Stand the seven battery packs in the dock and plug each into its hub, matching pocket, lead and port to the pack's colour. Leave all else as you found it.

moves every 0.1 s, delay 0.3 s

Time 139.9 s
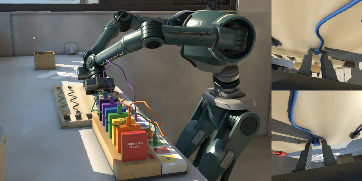C515 R443608680480570568404500472023e485531699 L471607576519571432596500527019e516535576

R500500500500500500477 L500500500500500500480
hold
hold
hold
hold
hold
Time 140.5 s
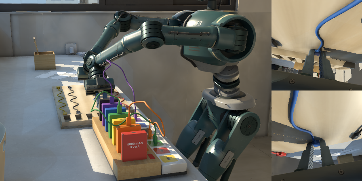C515 R443608680480570568404500472015e485531699 L471607576519571432596500527012e516535576

R500499499 L500499500
R500494498 L499493502
R502488497499500500500e501490499 L500486503
R507483493497503501500 L506476504505500501500
R513479488493506501500 L513468504510501502500
R523480483488512502500 L523463503518501504500
R532485480483516503500 L532461502525501505500
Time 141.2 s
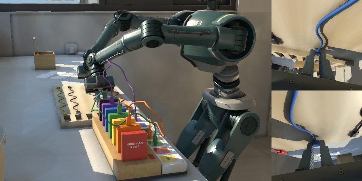C515 R443605679481571568404500472015e485529699 L471604576519571432596500527011e516533576

R537488477480519503500 L537458502529501506500e543464432
R538489476478520503500 L539457502530502506500
R538489475478521503500 L540457503530502506500
R538489475478521503500 L540457503531502506500
R537488474478521503500 L539458502530502505500
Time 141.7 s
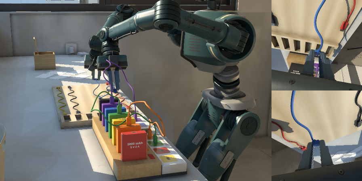C515 R458596669492587549400491499015e487522710 L486583579509593465597499523011e535512543

R536488475478520503500 L536460502527502505500
R535489476479520503500e509495523 L527469502521501504500
R532490478481518503500 L517479501514501502500
R524492483485514502500 L508490500507501500500
R515495489490509501500
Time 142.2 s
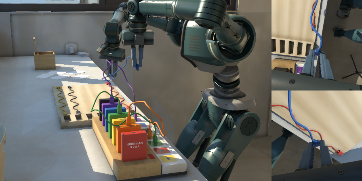C515 R476590657498599516407492536015e490520721 L504563580497599512598500519011e559514522

R507497494495504500500
hold
hold
hold
hold
